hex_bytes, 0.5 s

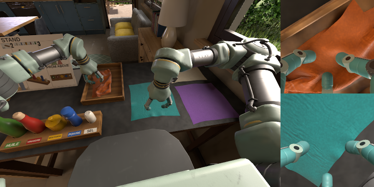R 74 402 294, -2 99 12, 16 13 -98, 61, tips 0 -38 147, 33 19 147, -34 19 147. L -272 428 500, 9 98 20, -19 -18 97, 33, tips 0 23 147, 24 -14 148, -20 -11 147. Base. Head -10 48. Camera 471, 0 75 66, 100 0 0

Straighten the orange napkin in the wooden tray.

8008008008008008009308008008008008008008008008006B8AAD7D75D886E826C8B8008008007EF8087F6800800800800800800800800
